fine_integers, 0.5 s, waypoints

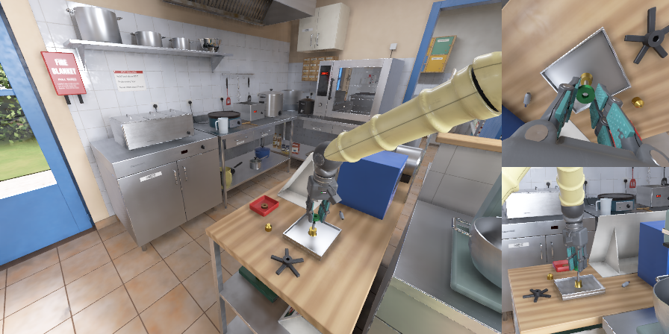R 740 -97 105, 10 1 -99, -14 99 -1, 29. Base. Camera 141 17 552, 89 18 -42, 19 -98 0
73953,-9747,10541,-2176,30293,34,2856,0,0,0

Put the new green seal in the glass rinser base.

73913,-9665,9760,-2145,30282,25,2378,20,3,2
